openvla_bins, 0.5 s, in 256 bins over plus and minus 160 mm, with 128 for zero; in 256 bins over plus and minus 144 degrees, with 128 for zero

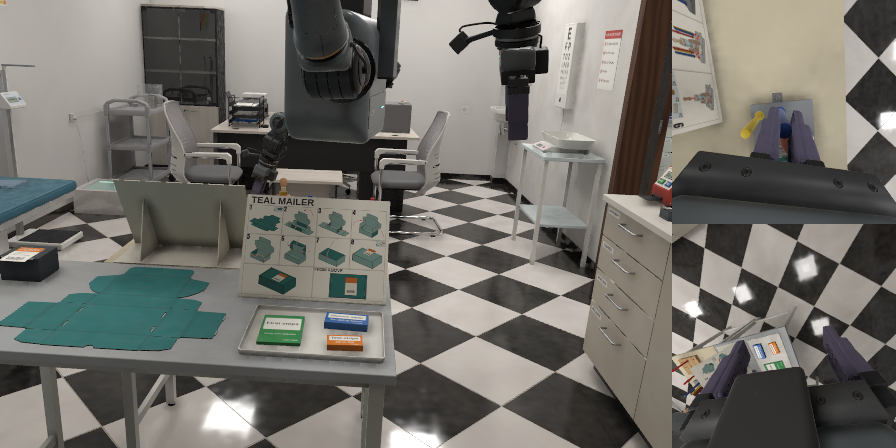R 292 -165 948, 13 89 43, -21 45 -87, 94. L -292 -107 2135, -36 85 37, 31 -26 91, 15. Base. Camera 681, 4 -96 -28

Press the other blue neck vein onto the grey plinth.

128 128 128 128 128 128 255 126 143 132 128 128 128 0 128 128 128
